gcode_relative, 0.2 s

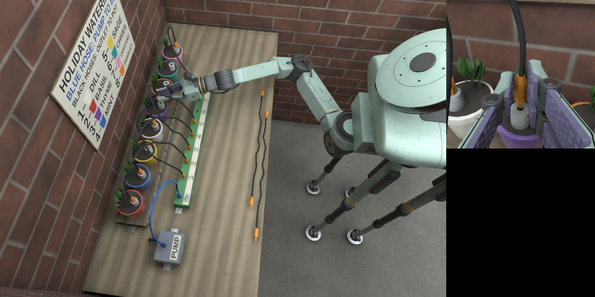R 930 -56 173, 94 27 -20, 28 -96 0, 14. Base. Camera 601 621 1131, 6 -45 -89, -99 -13 0

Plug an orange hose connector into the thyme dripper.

G91 G1 X-0.4 Y0.4 Z-7.3 A0.0 B0.0 C0.0 S0.0
